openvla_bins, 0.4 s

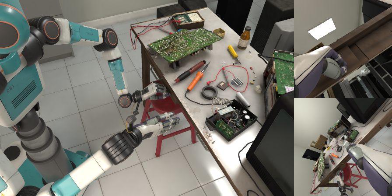R 18 39 891, 0 -66 75, 93 28 25, 27, tips 56 104 74, 27 141 91, 4 150 97, -17 141 92, -40 121 80. L 106 -16 1293, 92 16 35, -37 65 67, 0, tips 16 -48 119, 21 -59 122, 4 -48 122, -12 -48 118, -27 -54 107. Camera 976, -1 -66 -75

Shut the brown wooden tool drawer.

128 128 128 128 128 128 72 128 128 128 128 128 128 128 128 128 128 128 128 128 128 128 134 126 129 128 128 128 0 128 128 128 128 128 128 128 128 128 128 128 128 128 128 128
